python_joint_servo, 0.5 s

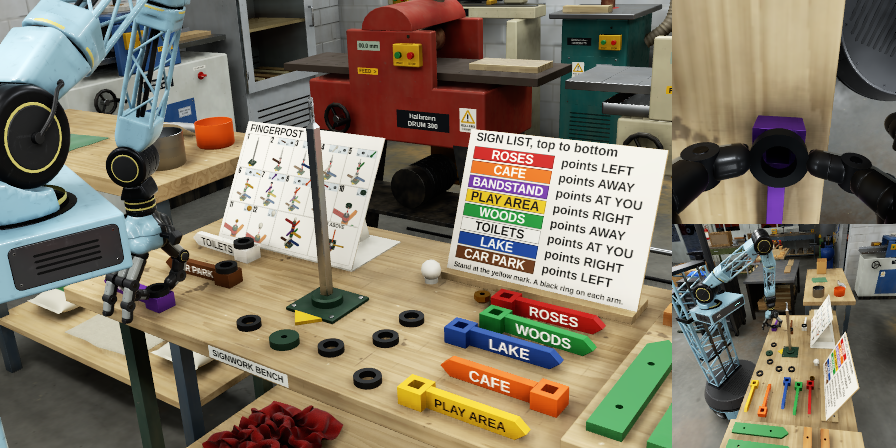R joints -30 54 25 131 -95 20 -58, 332 357 36, 0 -1 -100, -95 -31 0, 42, tips 0 -38 160, 30 94 176, 0 28 160, -30 96 176. Torso joints 585. Base. Camera -79 -1100 711, 47 81 -36, 85 -53 -7
arm.servo_j([-0.524, 0.941, 0.428, 2.278, -1.650, 0.350, -1.018])
arm.gripper.move(0.042)
arm.move_thumb(0.000, -0.038, 0.160)
arm.move_index(0.030, 0.094, 0.176)
arm.move_middle(0.000, 0.028, 0.160)
arm.move_ring(-0.030, 0.096, 0.176)
torso.move(0.585)
base.move(0.000, 0.000, 0.000)

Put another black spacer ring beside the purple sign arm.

arm.servo_j([-0.523, 0.932, 0.430, 2.281, -1.637, 0.349, -1.029])
arm.gripper.move(0.073)
arm.move_thumb(0.000, -0.054, 0.176)
arm.move_index(0.030, 0.119, 0.161)
arm.move_middle(0.000, 0.045, 0.176)
arm.move_ring(-0.030, 0.114, 0.165)
